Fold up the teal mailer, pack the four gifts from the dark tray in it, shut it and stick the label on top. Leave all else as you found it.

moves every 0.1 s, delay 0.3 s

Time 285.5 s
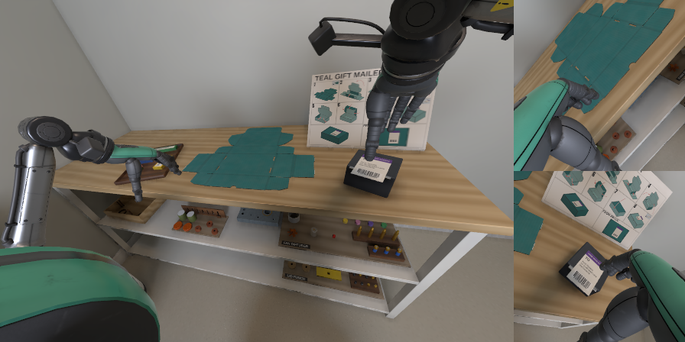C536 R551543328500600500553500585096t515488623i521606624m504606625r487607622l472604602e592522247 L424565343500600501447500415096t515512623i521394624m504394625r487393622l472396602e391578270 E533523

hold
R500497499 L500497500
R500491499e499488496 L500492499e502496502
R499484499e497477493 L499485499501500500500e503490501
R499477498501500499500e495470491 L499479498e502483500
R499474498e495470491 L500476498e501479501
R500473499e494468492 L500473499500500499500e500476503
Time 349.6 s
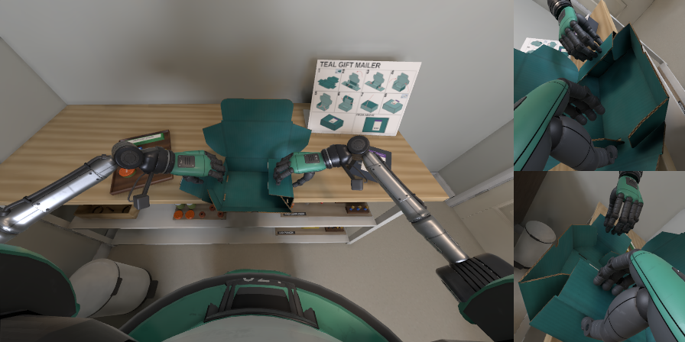C553 R526619330465594501406465502046t515516624i521577626m504578626r488577622l473580609e596589256 L461612325510596526402515484044t515483624i521423625m504424625r487423622l472421610e379565247 E502550

Rt501501500 L505528508
hold
hold
Rm500494499 Lt501492500
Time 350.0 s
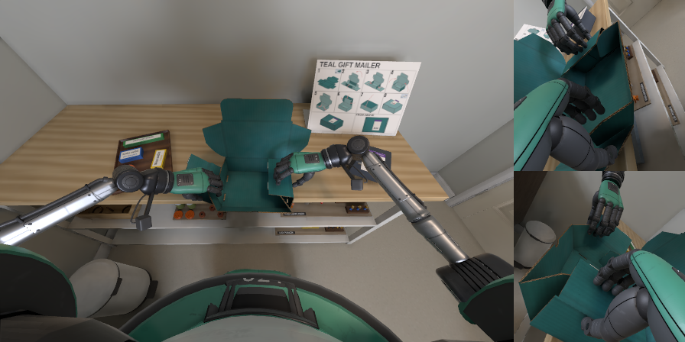C553 R526619330465594501406465502045t515516625i521577626m504577625r488577622l473580609e596589256 L461624320512597522404516478044t515483624i521423625m504424625r487422621l472421609e380566243 E502550

Rt501502499 Lt501493500i500502500m500502500r500502500l500501500
Rt501503499m500495499 Lt501491500i500505500m500505500r500505500l500504500
Lt501492500
Lt501493500i500505500m500505500r500505500l500504500
Rm500496500 Li500505500m500505500r500505500l500504500
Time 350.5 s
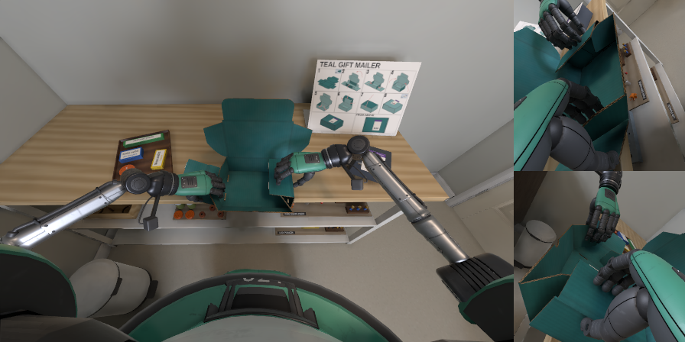C553 R526619330465594502406465502045t515515625i521577626m504575625r488577622l473580609e596589256 L461627321511597522404516478050t514489625i521423625m504424625r487423621l472421609e381569244 E502550

Rt501503500 Li500505500m500505500r500505500l500504500
Rt501504500m500496500 Lt501498500i500505500m500505500r500505500l500505500
Li500505500m500505500r500505500l500505500
Rm500497500 Li500505500m500505500r500505500l500505500
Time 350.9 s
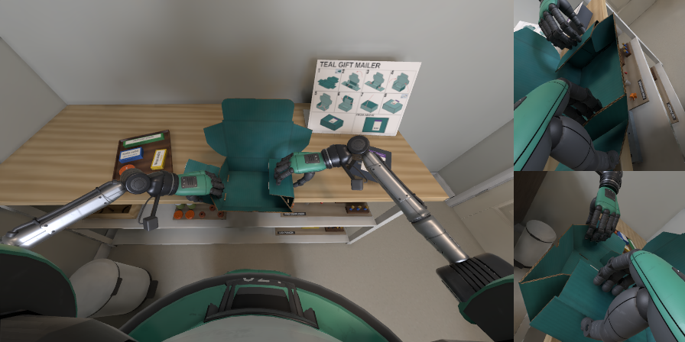C553 R526619330465594502406465502045t515516624i521577626m504575625r488577622l473580609e596589256 L461627321511597522404515478044t514489625i521430625m504430625r487429621l472426609e381568244 E502550

L501500501i500505500m500505500r500505500l500505500
Li500505500m500505500r500505500l500506500
Rm500497500 Li500505500m500505500r500505500l500506500
Li500506500m500505500r500505500l500506500
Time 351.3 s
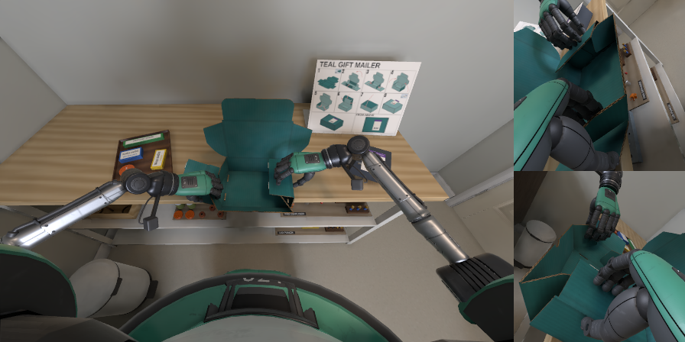C553 R526619330465594501406465502045t515516624i521577626m504576625r488577622l473580609e596589256 L461627321511597522404516478038t514490625i521436625m504437625r487436621l472432610e381569244 E502550

Li500506500m500505500r500505500l501506500
Ri499500499 Li500506500m500506500r500505500l501506500
Li500506500m500506500r500505500l500506500
Rt500503500m500497501 Lt501483498i500506498m500503499r500505500l500505500
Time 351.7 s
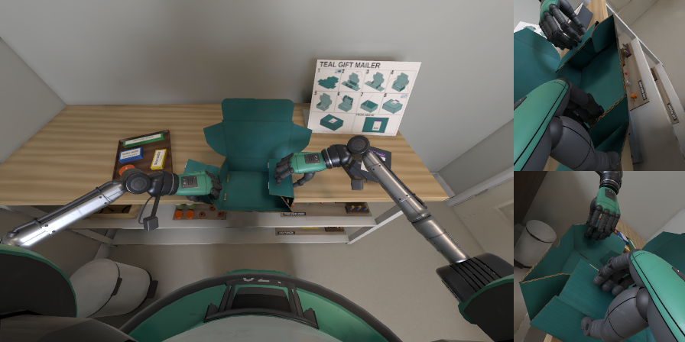C553 R526619330465594501406465502045t515517624i521577626m504576625r488577622l473580609e596589256 L461627321511597522404516478031t515489625i521442626m504443626r487442621l472440610e381569244 E502550

Lt502470494i499513494m501505497
Ri501500501 Lt503460488i498518491m501509495
Li499515493r500505500l500504500
Rm500498500 L500501501499501500500t501480493i498516493m500506498
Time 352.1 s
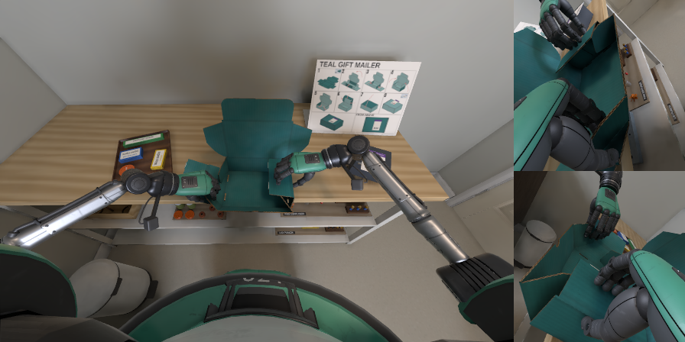C553 R526619330465594501406465502045t515517624i520577625m504576625r488577622l473580609e596589256 L461627321511597522404516478021t515485625i521448626m504449625r487447622l472446610e381569244 E502550

L502502503496505503500t501479492i497521490m500504499
L505503507492509506500
L508505510490511507500t501475491i497522489m501505499
L509506511489512507500t501475490
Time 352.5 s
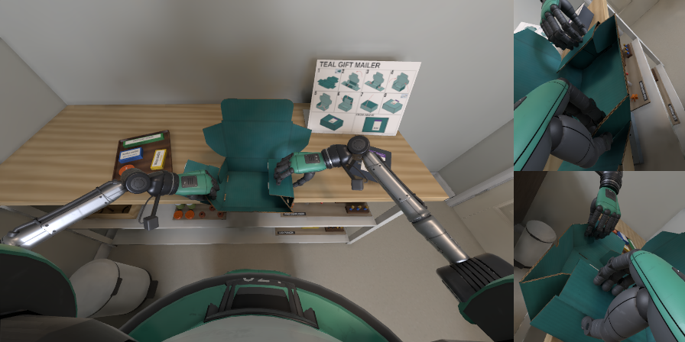C553 R526619330465594502406465502045t515517625i521577626m504577625r488577622l473580609e596589256 L462626321512597521404516479000t517466622i521451625m504456622r487453622l472450610e382570245 E502550

L509507509489513506500
L509508507488513505500
L508509507486510504500t502473489i497518490
Rt501502499 L507511507484506503500
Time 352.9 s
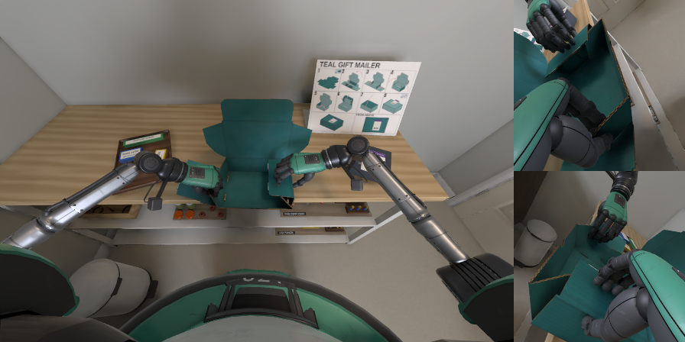C553 R526620329466594501406466502044t515517624i521577626m504577625r488577622l473580609e596589256 L464626325505600508401506490000t516468623i521453624m506458623r487453622l472451610e388576255 E502550

L505513508483503502500
L502512507483502501500i497518491m499506496
Rt501500500 L500508504489501501500
R499502500500500499500
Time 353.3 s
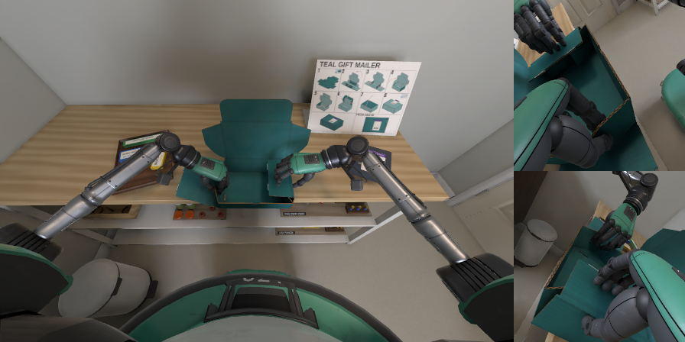C553 R526620329466594501406466502044t515518624i521577626m504577625r488577622l473580609e596589255 L467628328500599489400500502000t516468623i521454624m506457623r487453622l472451610e398580268 E502550

R496509498500500489500 L499505499499500500500
R493518497499501478500
R492527498499501476500t500500501
R494532500499501480500
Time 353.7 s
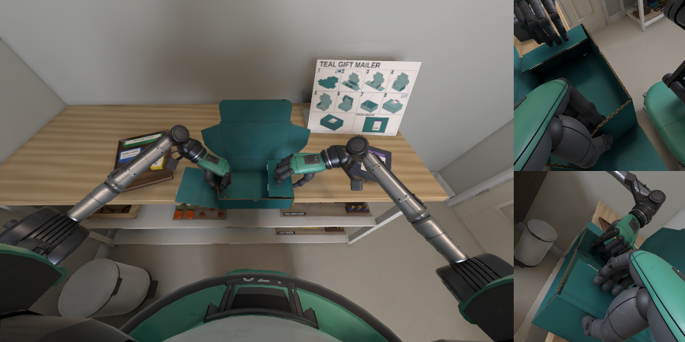C553 R526620329466594501406466502044t515518624i521577626m504577625r488577622l473580609e596589256 L467630329499596473400500503000t516468623i521454624m504458623r487453622l472451610e404581274 E502550

R496523500500500488500m500500501
hold
Rt500503500m500501500
R500500500500500500500
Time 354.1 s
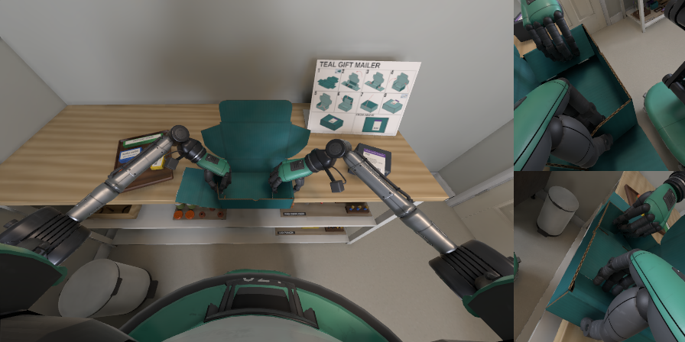C553 R524630329496600500400496503046t515515625i521577626m504575625r488577622l473580609e594588261 L468630330500596473400500503000t516468623i521454624m504458623r487453622l472451610e404582274 E502550

R500501501i500496500m500498500r500498500l500498500
R502504501500499500500t500501500i500494500m500499500r500495500l500495500
R504508502500498500500t500512498i499494499m500497499r500494500l500493500
R505508501500498500500t501525494i499489497m500495498 Lt503474490m502507496
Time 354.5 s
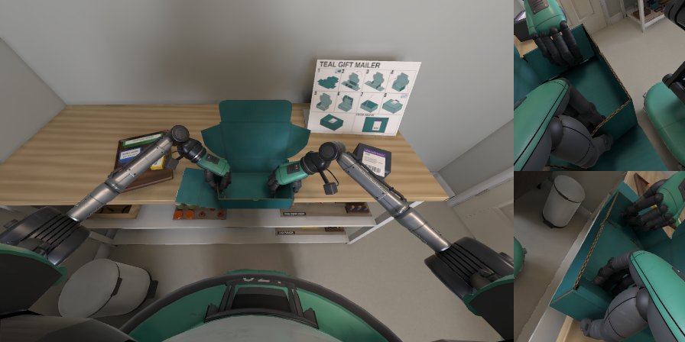C553 R524633329500600500400500503046t515515625i521577626m504577625r488577622l473580609e593588262 L467630330500596473400500503000t516468623i521454624m504458623r487453622l472451610e404582274 E502550

R505504501t501517496i499493498m500496499
R503500501t501516496i500491498m500495499r500497500l500497500
R501498500t501513498i500491499m500496500r500496500l500496500
R502497500t501513497i500490498m500496499r500496500
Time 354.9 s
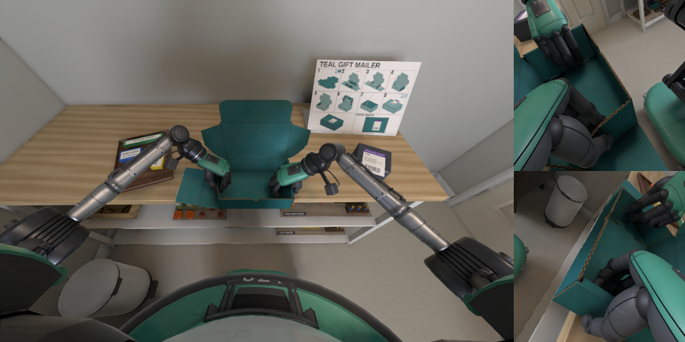C553 R526635329500600500400500501036t515522624i521572625m504574625r488572622l473573609e593588262 L468630330500596473400500503000t516468623i521454624m504458623r487453622l472451610e404582274 E502550

R502497500t501514497i500491498m500496500r500497500l500497500
R502498500t501515496i500490498m500495500r500496500l500497500
R503498501t501516495i500489497l500497500 Li498517491m501507494
R503498501t501517495i499487497m500495499r500496500l500497500
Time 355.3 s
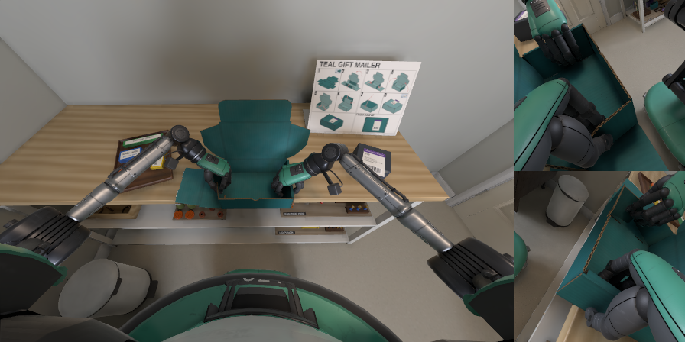C553 R528635329500600500400500501022t516530623i521566624m504568624r488568622l473569609e594587261 L467630330499596473400500503000t516468623i521454624m504458623r487453622l472451610e404582274 E502550

R503498501t501518494i499486496m500494498r500496499l500497500
R502498500t501518494i499485496m500493498r500495498l500497500
R501498500t501519493i499484495m500492498r500495498l500497500
R500498500t502519493
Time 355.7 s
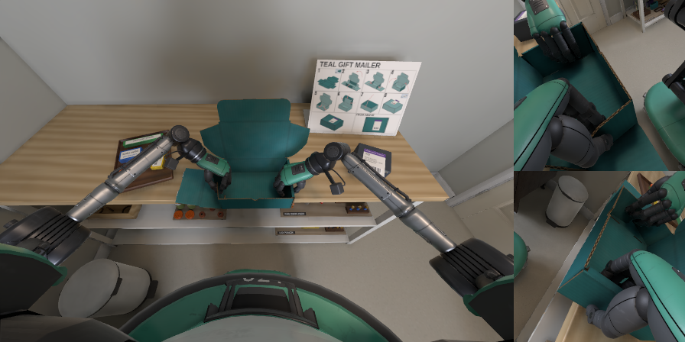C553 R529634329500600500400500501017t516533622i521565625m504566624r488565622l472566609e595587261 L467630329500596473400500503000t516468623i521454624m505457623r487453622l472451610e404582274 E502550

Rt502520492i500485495m501494498l500497500
R499501500t502520492m501495498
R498504500t502520492i500486495m500494498r500499500l500497500
R498505500m500494498
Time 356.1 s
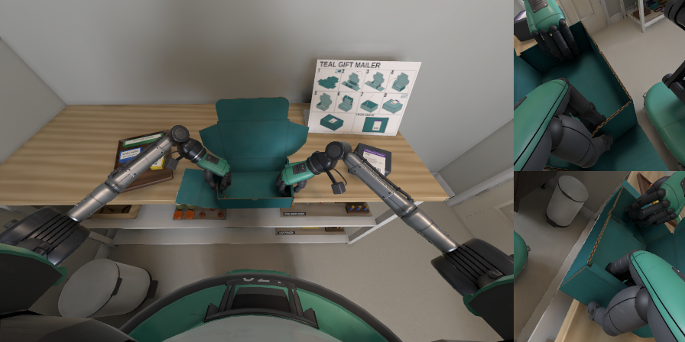C553 R529633329500600500400500501006t515538622i520559624m504560623r487561620l472563609e595587261 L467630329499596473400500503000t516468623i520454624m505457622r487453622l472451610e404582274 E502550

R498505500t502521491i499486494m500494498l500498500
R499504500t502523490i499485494m500493498r500499500l500498500 Lm500509495
hold
hold
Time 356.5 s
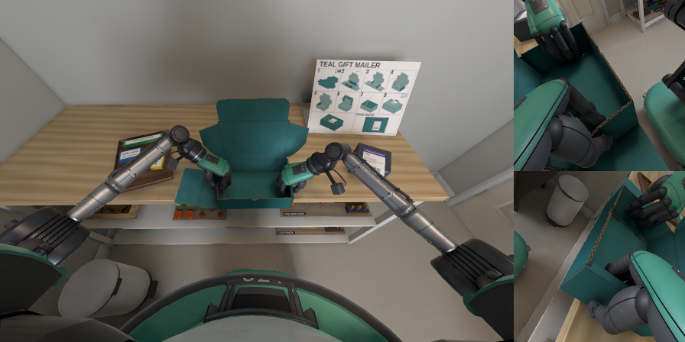C553 R529635329500600500400500501004t515539622i521557624m504558623r487560620l472560609e595587261 L467630329499596473400500503000t516468623i520454624m505457623r487453622l472451610e404582274 E502550

R499500500t501513495i499492497m501496498
R499499500t500501500i500499500m501500500l500501500
Rt500499500i500501500m500501500r500501500 Li498516491m501510493
R499499500t500499500i500502500m500502500r500502500l500502500
Rt500499499i500502499m500503499r500504500l500503500
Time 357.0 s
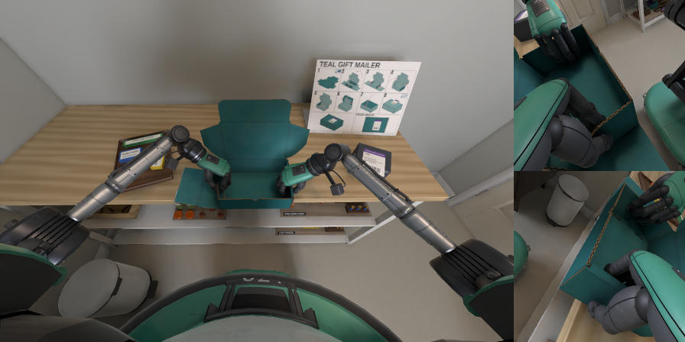C553 R529635329500600500400500501004t515538622i522557624m504558624r487559620l472558609e595587261 L468630329499596473400500503000t516468623i520454624m505457623r487453622l472451610e404582274 E502550

R500495500t500499500i500503500m500503500r500504500l500504500
R501474500t500491501i500509501m500509501r500509501l500511500
R502453500t500483501i499515501m500514502r500511501l500513500
R502453500t500484501i499514501m500514501r500512501l501513500
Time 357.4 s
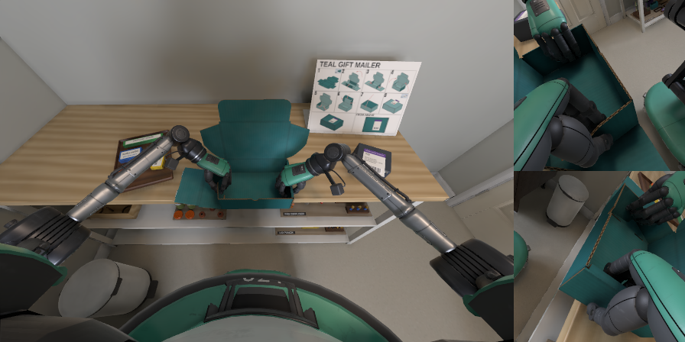C553 R529635329500600500400500501010t515535623i522559624m504560623r487562620l472561609e595587261 L468630329499596473400500503000t516467623i521454624m504457623r487453622l472451610e404582274 E502550

R503466502499500498500r500509500l500510500
R511479512499500495500i500504500m500504500r500505500
R520487522499500492500t500498500i500502500
R515498518500500494500
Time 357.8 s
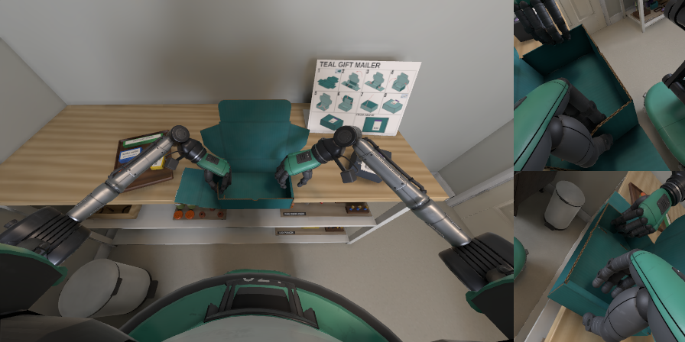C553 R530619329500600501400500501039t515520624i521574625m504574625r487574621l473575609e598584263 L468630329499596473400500503000t516467623i521454624m504457623r487453622l472451610e404582274 E502550

R505507507500500497500
R500511500
R500510499
R501511500 Lt503475490m502511492
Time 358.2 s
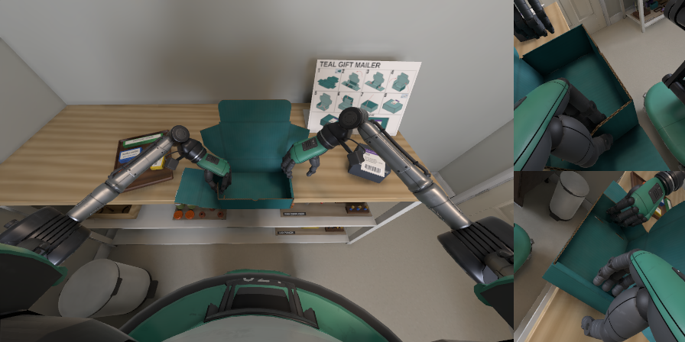C554 R536615335508600500400508501044t515517624i521577625m504577625r487577621l472579609e597580268 L468630329499596473400500503000t516467623i521454624m504457623r487453622l472451610e404582274 E502550

R503513500
R506517500
R508521500i499502501
R508522500
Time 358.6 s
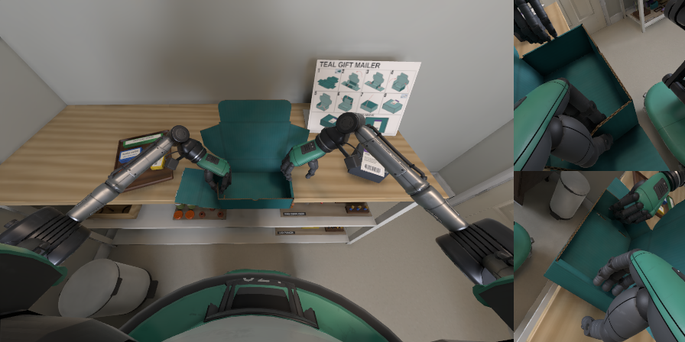C553 R536618335508600500400508501044t515517624i522576625m504577625r487577621l472579609e597581268 L468630330500596473400500503000t516467623i521454624m504457623r487453622l472451610e404582275 E502550

R507522500m500500501
hold
R507521500
Ri498501502m500500502
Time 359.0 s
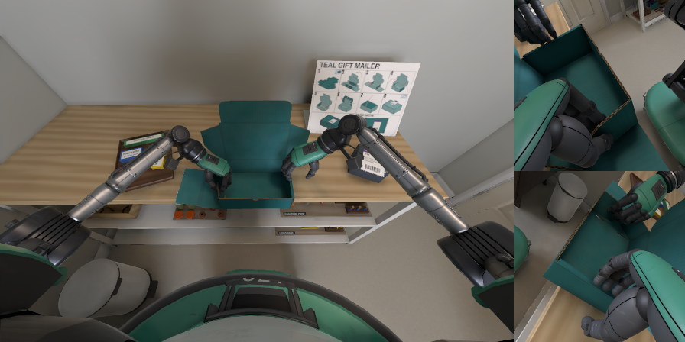C553 R536619336504600501400504501045t515517624i522577624m504577624r487577621l472579609e598581268 L468630330500596473400501503000t516468623i521454624m504458622r487453622l472451610e405582275 E502550

hold
R506518500i498501502 Lt502482494i498513494m501508494
R504502500m500499502 Lt501493498i499504498m501503498
R500485500 L500503500t500501500i500499500m500499500r500499500l500499500
R492483501 L500502500t500501500i501498500r500498500l500498500
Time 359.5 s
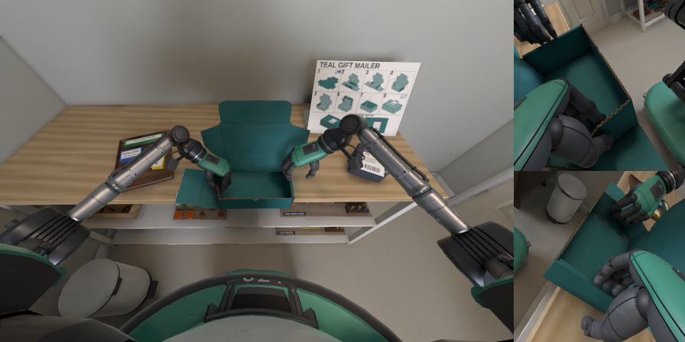C553 R537618336504600501400504501045t515517624i521577625m504578625r487577621l472579609e598581268 L468630330500596473400500503000t516468623i521454624m504458622r487453622l472451610e405582275 E502550

R481489501i501499499m500499499 Lt499501500i501498500m499498500r500497500l500497500
R458497501500501499500 L499500499t499502500i500497500m499497500r500497500l500497500
R439498503500502501500 L499495500t499505500i500492500m499493500r500493500l500493500
R442499503501503501500 L500472501500501501500t499511500i500484501m499484501r500485500l499483500
